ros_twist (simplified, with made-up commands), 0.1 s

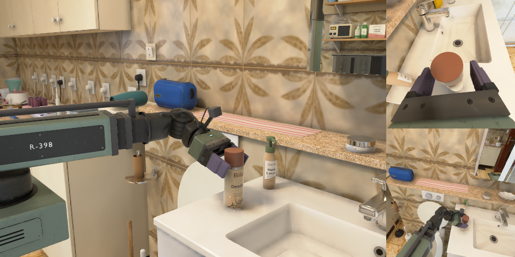R 512 -265 999, 18 -88 -45, -98 -20 0, 76. Base. Camera -111 -835 1287, 64 73 -23, 75 -66 -1

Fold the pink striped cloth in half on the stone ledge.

twist: {linear: {x: 0.000, y: 0.000, z: 0.098}, angular: {x: 0.00, y: 0.00, z: 0.00}}
gripper: {position: 0.076}
cmd_vel: {linear: {x: 0.000, y: 0.000}, angular: {z: 0.00}}
